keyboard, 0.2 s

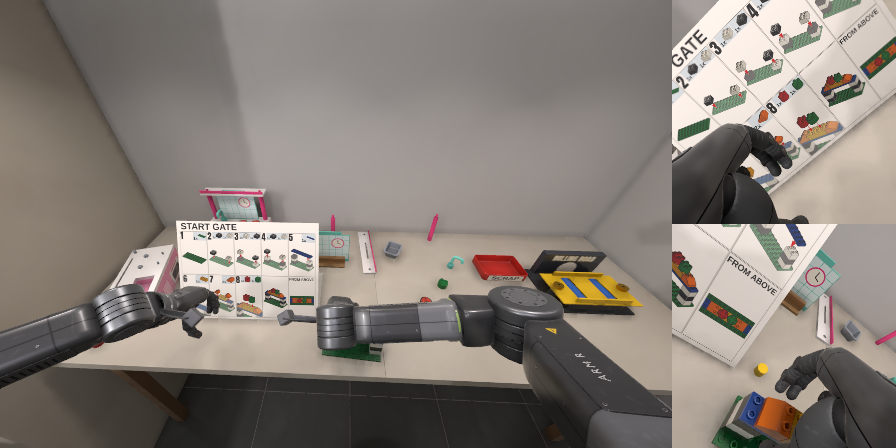R -1 596 340, 0 100 0, 12 0 99, 49, tips 15 15 124, 24 78 125, 7 79 125, -10 41 65, -22 39 60. L -323 550 332, 0 100 0, -11 0 -99, 48, tips 15 -15 124, 23 -78 125, 6 -78 125, -10 -40 66, -22 -39 59. Base. Camera 1483, 0 60 80, 100 0 0

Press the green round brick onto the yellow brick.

R> d1 r8 w1 L> x1
